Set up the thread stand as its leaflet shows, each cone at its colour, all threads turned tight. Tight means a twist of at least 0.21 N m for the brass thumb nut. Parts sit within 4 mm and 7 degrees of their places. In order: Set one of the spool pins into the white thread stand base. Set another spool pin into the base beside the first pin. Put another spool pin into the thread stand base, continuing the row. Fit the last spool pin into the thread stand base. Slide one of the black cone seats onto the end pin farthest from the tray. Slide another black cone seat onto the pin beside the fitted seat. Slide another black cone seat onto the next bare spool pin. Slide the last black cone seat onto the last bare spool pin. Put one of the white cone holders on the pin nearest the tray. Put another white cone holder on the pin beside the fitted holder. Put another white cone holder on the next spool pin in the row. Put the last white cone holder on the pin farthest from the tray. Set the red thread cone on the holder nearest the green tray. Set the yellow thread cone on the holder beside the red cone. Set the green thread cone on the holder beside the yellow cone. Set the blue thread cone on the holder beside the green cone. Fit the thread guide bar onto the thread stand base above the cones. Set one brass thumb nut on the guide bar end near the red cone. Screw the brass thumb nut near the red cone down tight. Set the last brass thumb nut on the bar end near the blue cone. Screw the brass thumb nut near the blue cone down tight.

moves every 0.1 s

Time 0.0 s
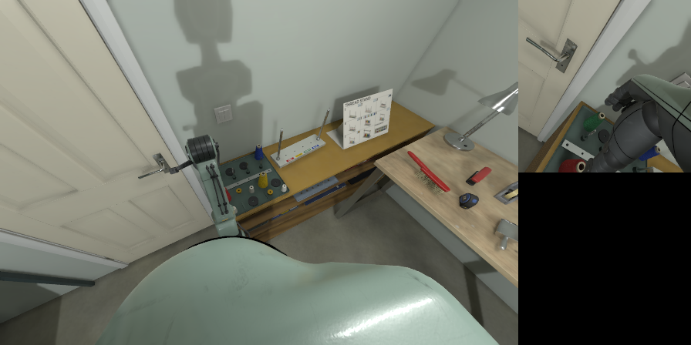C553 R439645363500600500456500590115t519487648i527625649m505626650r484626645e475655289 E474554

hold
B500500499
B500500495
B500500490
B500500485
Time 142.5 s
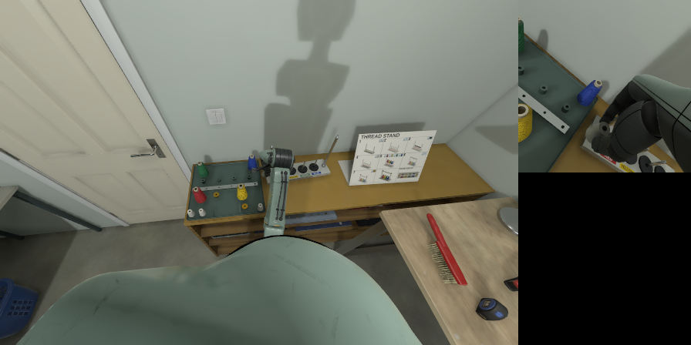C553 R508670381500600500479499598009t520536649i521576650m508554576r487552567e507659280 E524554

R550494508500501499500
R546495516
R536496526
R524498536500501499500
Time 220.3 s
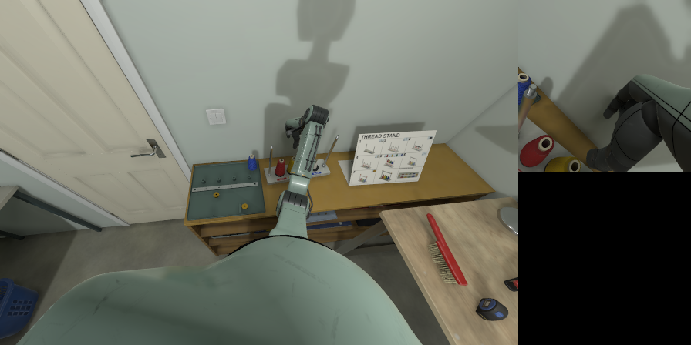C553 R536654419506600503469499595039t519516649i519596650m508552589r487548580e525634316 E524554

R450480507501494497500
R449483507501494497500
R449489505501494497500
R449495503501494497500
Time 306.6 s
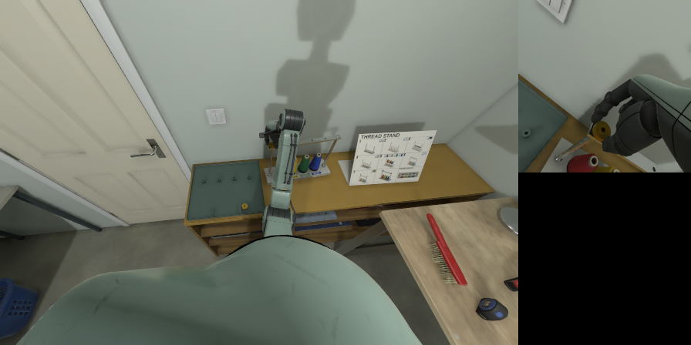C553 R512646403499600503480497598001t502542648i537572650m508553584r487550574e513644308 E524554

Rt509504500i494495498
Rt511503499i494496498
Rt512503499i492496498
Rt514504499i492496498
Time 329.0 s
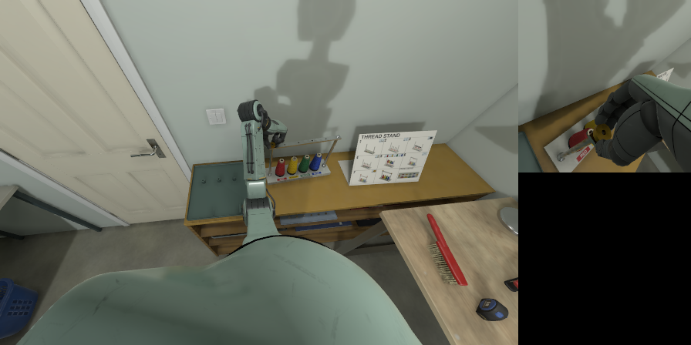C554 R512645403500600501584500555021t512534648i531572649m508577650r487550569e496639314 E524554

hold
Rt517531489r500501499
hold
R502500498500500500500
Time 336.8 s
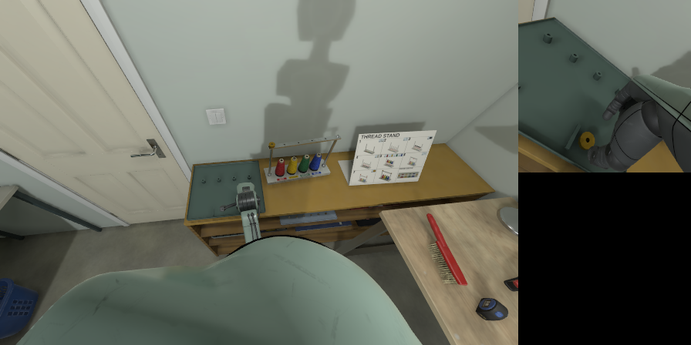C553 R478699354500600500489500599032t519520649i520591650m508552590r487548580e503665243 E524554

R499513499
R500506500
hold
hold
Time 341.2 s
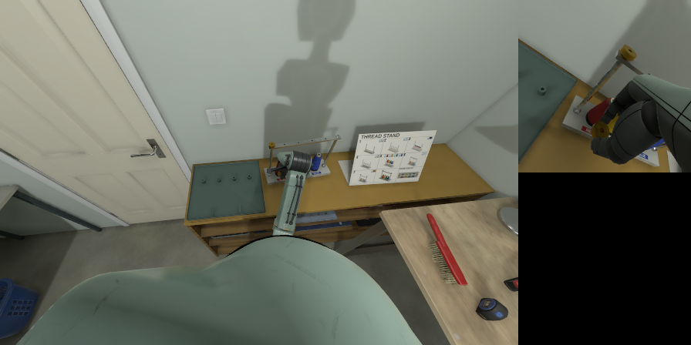C553 R526668379500600500495500600013t520534649i521579650m508554575r487552567e513659280 E524554

R542473520
R542473519501502500500
R543473519501503500500
R543474519
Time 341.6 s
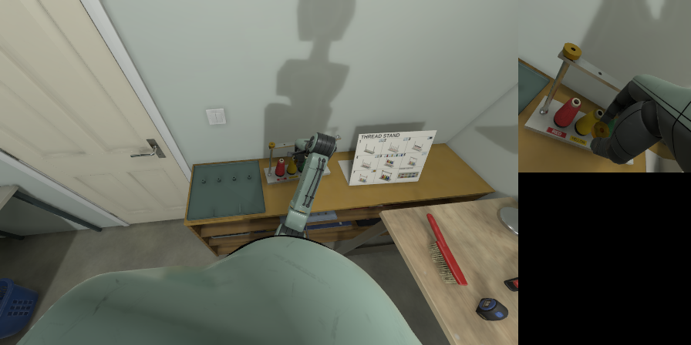C553 R545656388499600501499499600013t520534649i521579650m508554575r487552567e523651294 E524554

R543474519500502499500
R543474520501503499500
R542475522
R542477524501502500500
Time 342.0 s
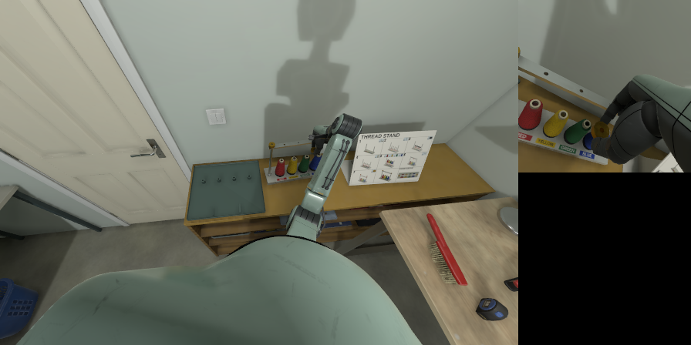C553 R565645397500600501502499600013t520534649i521579650m508554575r487552567e536639306 E524554

R542479526
R541480528501502499500
R540481529501502499500
R538484528501502499500
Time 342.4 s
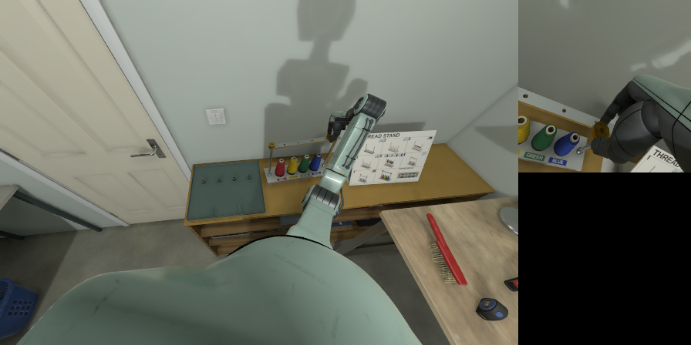C553 R583636409499600501505499600013t520534649i521579650m508554575r487552567e547623316 E524554

R535489525
R528498521501501499500
R521506516
R511512510
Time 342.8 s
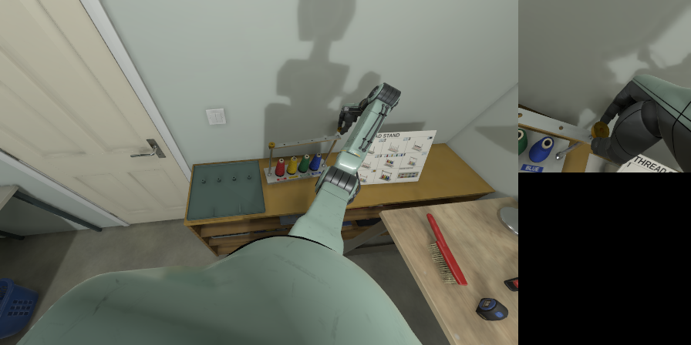C553 R596635419499600500506500600013t520534649i521579650m508554575r487552567e554608322 E524554

R502513504
R498509500
R499503500
hold
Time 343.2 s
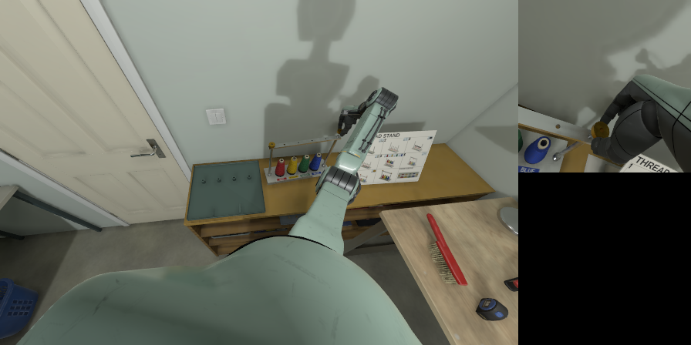C553 R597638420500600501506499600013t520534649i521579650m508554575r487552567e554609321 E524554

hold
hold
R499502500501500500500
R499504500501500501500
R499506500
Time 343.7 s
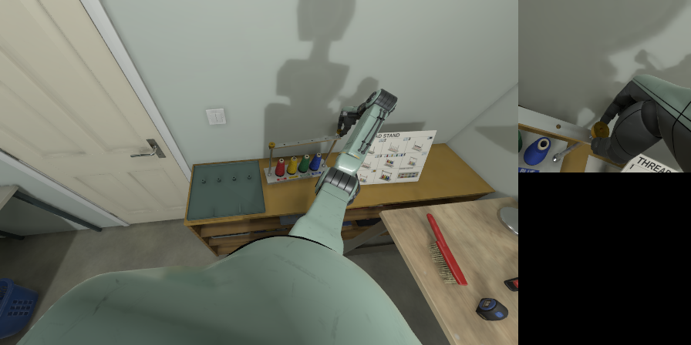C553 R597640420499600502506498600013t520534649i521579650m508554575r487552567e554610321 E524554

R500505501501500501500
R499506500
R500505500t503513497
R500505500
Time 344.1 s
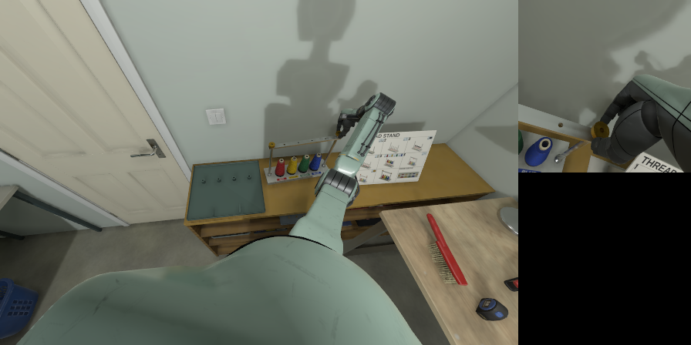C553 R597642420499600503506497600013t520534649i521579650m508554575r487552567e554611320 E524554

R500505500
R499505500
R500504500
R499503500
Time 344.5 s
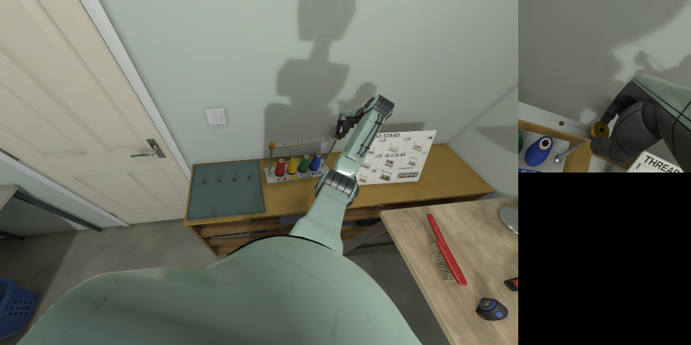C553 R597644420499600503506497600013t521534649i521579650m508554575r487552567e554612320 E524554

hold
hold
R500500500
hold
hold
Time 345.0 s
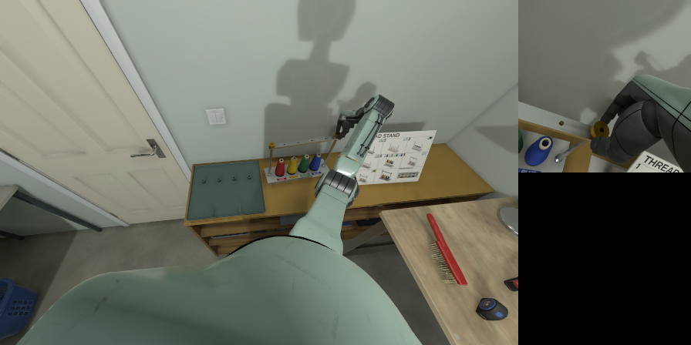C553 R597644420499600503506497600013t521534649i521579650m508554576r487552567e554612320 E524554

Rt501512497
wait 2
Rt501506499i501494499m500500501r500500501
Rt500497500i500503500m500500502r500499502
Rt499495500i501505500m500500503r500499503
Rt494497500i506503500m500500503r500499503
Rt487501500i513499500m500500503
Rt482507500i517493500m500500503r500500502
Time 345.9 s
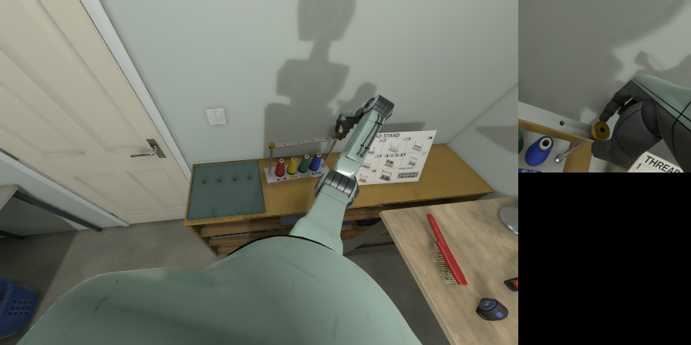C553 R597644420499600503506497600018t515531649i527583650m508554579r487551571e554612320 E524554

Rt484509500i514491500r500500502
Rt493509500i506491500m500500502
Rt502510500i498491499
Rt508511499i494490498r500500501
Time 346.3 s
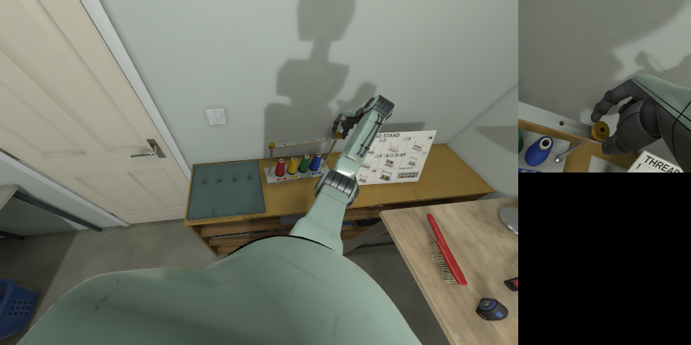C553 R597644420499600503506497600003t501541649i539573650m508554582r487551573e554612320 E524554

Rt509506500i495493498m500500501
Ri495494498
Rt509504500i495495498
Rt510504499i494495498r500500501
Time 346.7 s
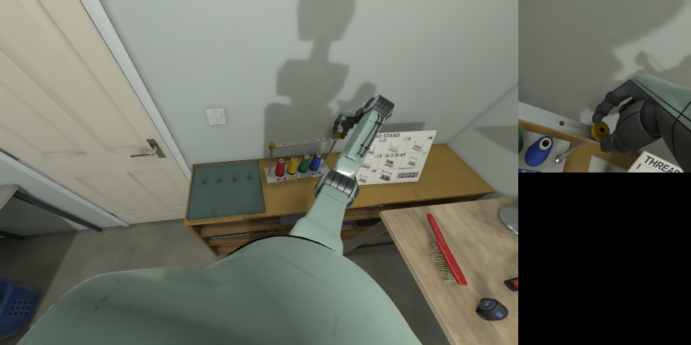C553 R597644420499600503506497600003t505541649i536574650m508554583r487551573e554612320 E524554

Rt511504498i492495497m500500501
Rt512504498i491495497
Rt513505498i492494497
Rt512507498i493493498
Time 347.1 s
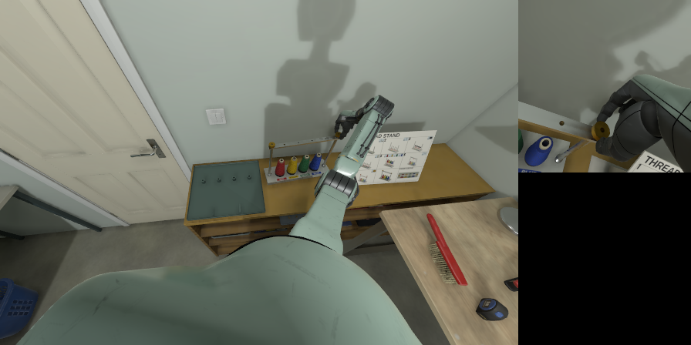C553 R597644420499600503506497600011t513535649i527578650m508554583r487551574e554612320 E524554

Rt511509498i495492498
Rt505500500i496501500
Rt503497500i498503500
Rt501496499i499504499
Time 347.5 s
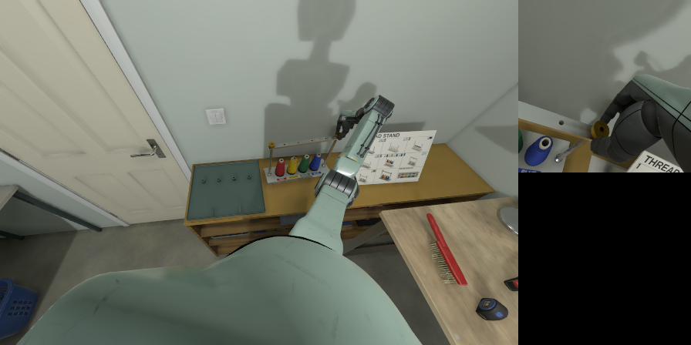C553 R597644420499600503506497600015t520533649i521581650m508554584r487551574e554612320 E524554

R499500500t497497499i503503499
Rt489500500i510500500
Rt483505500i516495500
Rt483509500i516491500
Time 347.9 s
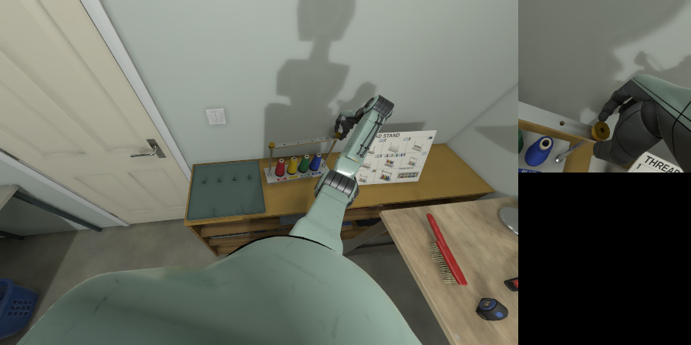C553 R597644420499600503506497600017t511531649i530582650m508554584r487551574e554612320 E524554

Rt490510500i510491500
Rt499510500i501491500
Rt506510499i495491498
Rt508510499i494491498
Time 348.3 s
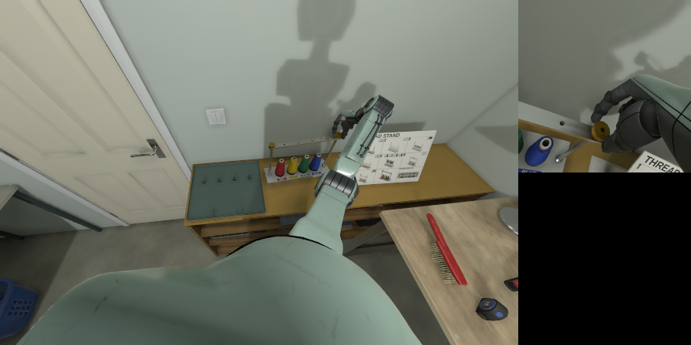C553 R597644420499600503506497600001t502542649i538572650m508554584r487551574e554612320 E524554

Rt508505499i495494498
Rt509504500
Rt510503499i494495498
Rt511504499i493496498
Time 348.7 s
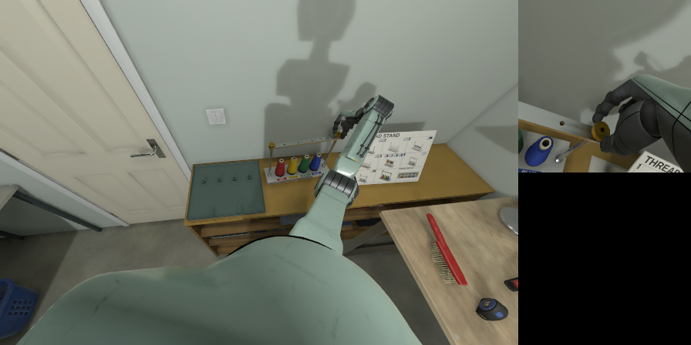C553 R597644420499600503506497600004t505540649i536574650m508554584r487551574e554612320 E524554

Rt512504498i492496497
Rt513505498i492495497
Rt512507498i492493498
Rt511508498i493492498
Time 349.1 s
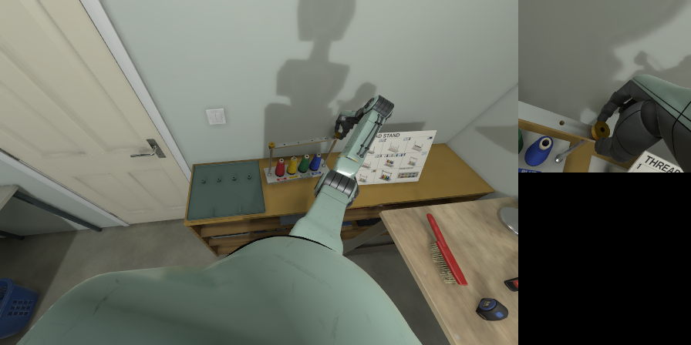C553 R597645420499600503506497600012t515535649i526579650m508554584r487551574e553612320 E524554

Rt509509498
Rt504498500i498502500
Rt502496500i500504500
Rt499496500i501504500
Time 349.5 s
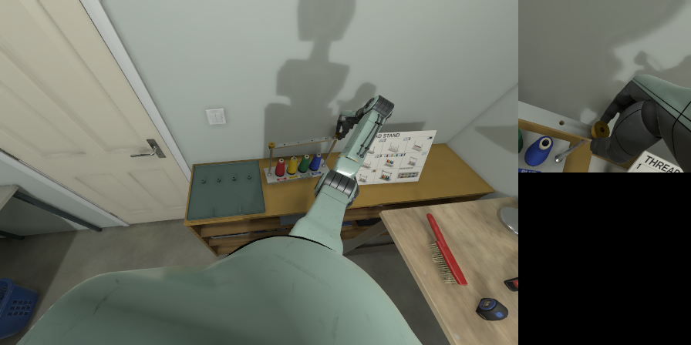C553 R597644420499600503506497600016t521532649i521581650m508554584r487551574e553612320 E524554

Rt493498500i507502500
Rt485503500i513497500
Rt482508500i517493500
Rt487510499i513491499
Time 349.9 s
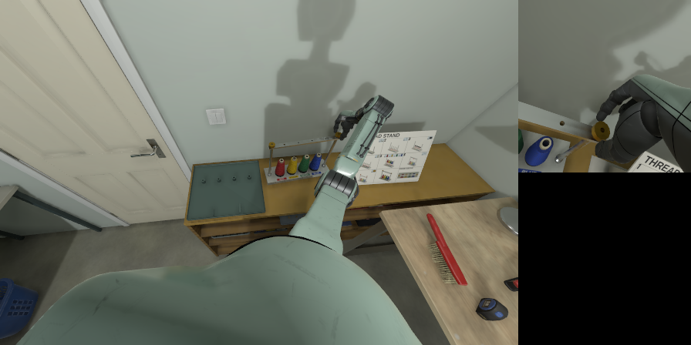C553 R597644420499600503506497600015t507533649i534580650m508554584r487551574e554612320 E524554

Rt495510499i505491499
Rt503510499i497491498
Rt507510499i494490498
Rt508506500i495493499
